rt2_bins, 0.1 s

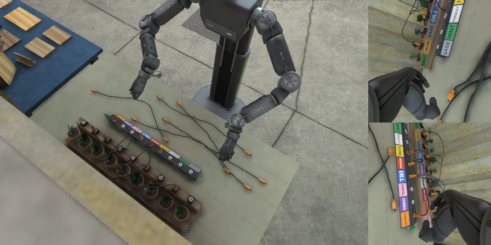R 629 -198 167, 37 -43 -82, 86 50 13, 15, tips 15 20 91, 14 59 92, 6 37 62, -8 34 55, -18 32 50. L 613 389 88, 23 48 -84, -96 25 -12, 15, tips 15 -20 90, 14 -59 92, 6 -37 62, -8 -34 55, -18 -32 50. Base. Camera 1146 504 1314, -41 -29 -87, -59 81 0

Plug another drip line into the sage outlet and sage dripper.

0 135 135 125 121 131 132 206 128 128 128 128 128 128 128 128 128 128 128 128 128 128 128 132 132 119 137 132 124 207 128 128 128 128 128 128 128 128 128 128 128 128 128 128 128 128 128 128
